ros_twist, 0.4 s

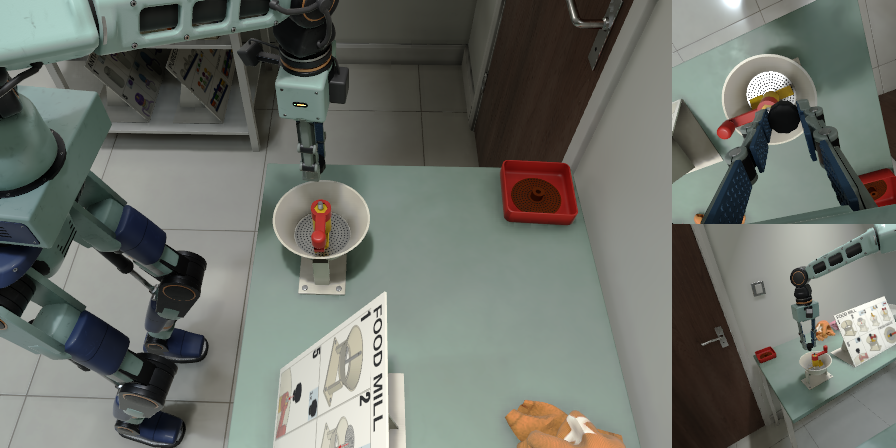R 490 41 233, 0 0 -100, 3 100 0, 32. Camera 614 -530 888, -9 57 -82, 99 14 -2

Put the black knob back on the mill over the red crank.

twist: {linear: {x: 0.025, y: -0.060, z: -0.067}, angular: {x: 0.01, y: 0.01, z: 0.44}}
gripper: {position: 0.000}
